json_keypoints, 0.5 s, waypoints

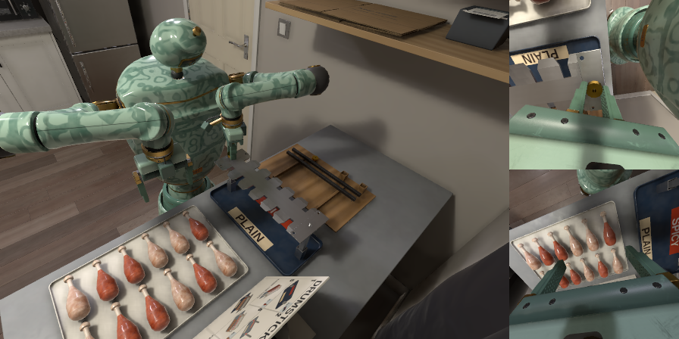R 405 -171 237, 0 0 -100, 0 100 0, 110. L 315 80 189, 0 0 -100, -96 28 0, 26. Base. Camera 905 -268 754, -58 44 -68, 56 82 6
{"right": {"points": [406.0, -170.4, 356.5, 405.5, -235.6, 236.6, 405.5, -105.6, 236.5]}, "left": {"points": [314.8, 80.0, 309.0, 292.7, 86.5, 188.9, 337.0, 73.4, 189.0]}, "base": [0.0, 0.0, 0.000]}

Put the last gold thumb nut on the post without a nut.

{"right": {"points": [406.5, -170.0, 356.3, 406.4, -235.0, 236.3, 406.4, -105.0, 236.3]}, "left": {"points": [314.3, 79.9, 311.0, 283.6, 89.1, 190.8, 346.2, 70.9, 191.1]}, "base": [0.4, 0.6, 0.000]}
